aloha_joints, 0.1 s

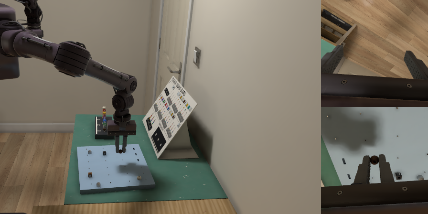R joints 90 75 -116 97 -64 -3 46, 410 -429 88, 0 0 -100, -90 43 0, 15. L joints 3 121 0 127 -72 26 131, 351 373 320, 0 0 -100, 0 100 0, 110. Torso joints 809. Base. Camera -267 -1477 764, 59 72 -36, 79 -61 8
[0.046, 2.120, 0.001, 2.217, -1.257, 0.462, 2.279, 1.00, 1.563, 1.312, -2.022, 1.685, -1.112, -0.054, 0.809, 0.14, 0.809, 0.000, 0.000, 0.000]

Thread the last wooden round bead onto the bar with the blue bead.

[0.053, 2.120, -0.001, 2.218, -1.259, 0.464, 2.277, 1.00, 1.602, 1.203, -2.025, 1.745, -1.147, -0.060, 0.972, 0.00, 0.808, 0.000, 0.000, 0.000]
